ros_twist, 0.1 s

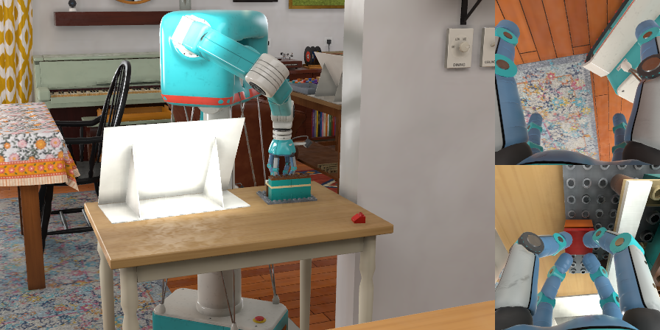R 281 -135 794, 0 -1 -100, -15 -99 1, 20, tips 0 -17 123, 17 0 123, 0 17 123, -17 0 123. L -131 349 475, 7 -3 -100, 97 -22 8, 126, tips 0 73 123, 73 0 123, 0 -73 123, -73 0 123. Base. Camera 941 -2166 1339, -35 91 -23, 93 36 0

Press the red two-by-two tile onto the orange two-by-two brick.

right_twist: {linear: {x: 0.004, y: -0.002, z: -0.050}, angular: {x: 0.00, y: 0.00, z: 0.00}}
right_gripper: {position: 0.020}
right_thumb: {thumb_x: 0.000, thumb_y: 0.000, thumb_z: 0.000}
right_index: {index_x: 0.000, index_y: 0.000, index_z: 0.000}
right_middle: {middle_x: 0.000, middle_y: 0.000, middle_z: 0.000}
right_ring: {ring_x: 0.000, ring_y: 0.000, ring_z: 0.000}
left_twist: {linear: {x: 0.000, y: 0.000, z: 0.000}, angular: {x: 0.00, y: 0.00, z: 0.00}}
left_gripper: {position: 0.126}
left_thumb: {thumb_x: 0.000, thumb_y: 0.000, thumb_z: 0.000}
left_index: {index_x: 0.000, index_y: 0.000, index_z: 0.000}
left_middle: {middle_x: 0.000, middle_y: 0.000, middle_z: 0.000}
left_ring: {ring_x: 0.000, ring_y: 0.000, ring_z: 0.000}
cmd_vel: {linear: {x: 0.000, y: 0.000}, angular: {z: 0.00}}
